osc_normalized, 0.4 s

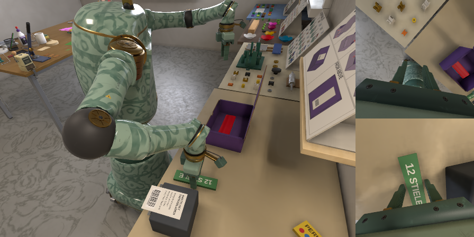R 270 -428 756, 1 -1 -100, -41 -91 0, 51. L 516 114 953, 1 -1 -100, -2 -100 1, 39. Base. Camera 201 -839 1360, 5 78 -63, 99 -11 -7

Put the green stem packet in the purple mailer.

[-0.003, 0.003, -0.026, 0.000, 0.000, 0.000, 0.18, 0.000, 0.000, 0.000, 0.000, 0.000, 0.000, 0.29, 0.000, 0.000, 0.000]
